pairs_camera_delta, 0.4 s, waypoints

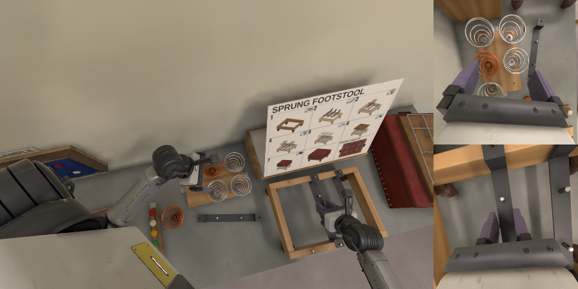R 400 232 739, -11 -22 97, 98 -19 7, 30. L -35 103 681, 57 32 76, -6 94 -35, 94. Base. Camera 873, 0 -35 -94

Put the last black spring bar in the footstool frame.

R: position x=+0 y=+0 z=+0 grip=+16 | L: position x=+0 y=+0 z=+0 | base forward=+0 left=+0 turn_left=+0.0
